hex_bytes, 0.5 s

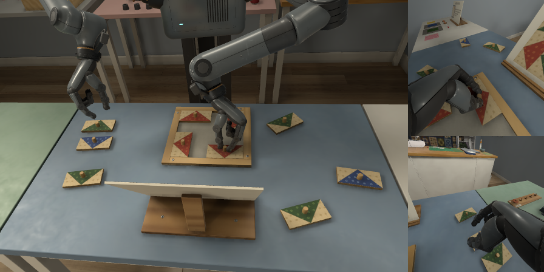R -331 489 635, 36 88 -30, -76 10 -64, 15, tips 17 24 124, 25 68 125, 6 44 74, -13 40 66. L 21 593 571, -23 88 -42, -96 -14 24, 2, tips 16 -32 124, 24 -56 125, 6 -44 68, -13 -41 60. Camera 620, -5 69 72, 100 7 0

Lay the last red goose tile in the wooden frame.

801800801800800800D8080080080080080080080080080080080080098074969381381F7F1DEA81287480280F7687F880080081B7FF801815
